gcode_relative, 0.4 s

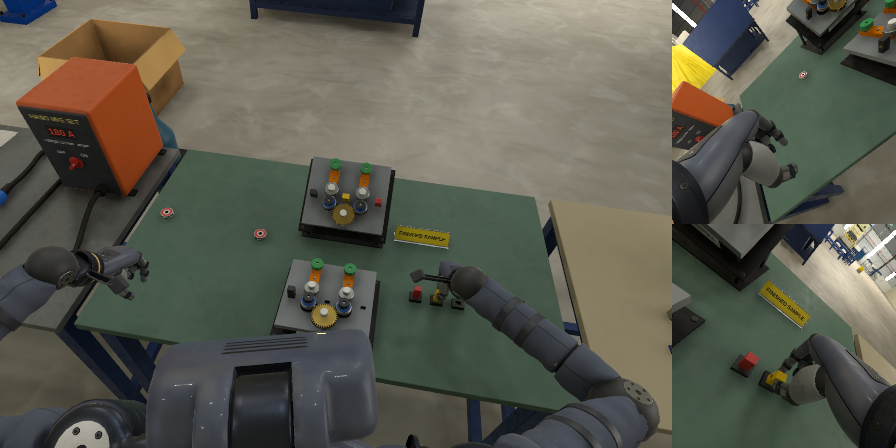R 582 -271 47, 0 0 -100, 100 -4 0, 2, tips 15 35 124, 16 59 126, 7 44 73, -10 40 64, -21 39 59. L 411 409 173, 1 0 -100, -98 17 -1, 17, tips 15 -25 125, 15 -69 126, 7 -43 74, -10 -40 66, -21 -39 59. Base. Camera -34 -47 938, 67 6 -74, 13 -99 4

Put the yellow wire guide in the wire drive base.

T1 G91 G1 X-0.5 Y2.0 Z23.7 A0.0 B0.0 C0.0 S0.4
T1 M100 (thumb) 0.4 3.0 -1.0
T1 M100 (index) 0.3 -3.4 -0.8
T1 M100 (middle) 0.0 0.2 -2.7
T1 M100 (ring) 0.0 0.0 -2.5
T1 M100 (little) 0.2 0.0 -2.9
T2 G91 G1 X0.0 Y0.0 Z0.0 A0.0 B0.0 C0.0 S16.9
